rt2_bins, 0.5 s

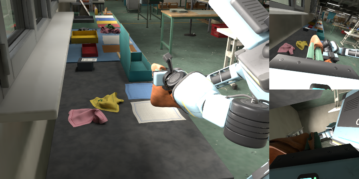R 405 -57 199, -37 91 -20, -92 -38 0, 4. L 528 -26 343, 34 -93 -12, -94 -34 -1, 4. Base. Camera 553 1015 710, 6 -92 -40, -100 -7 2

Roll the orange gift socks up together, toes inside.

0 167 141 78 128 128 128 255 132 130 145 121 125 127 255 128 128 128
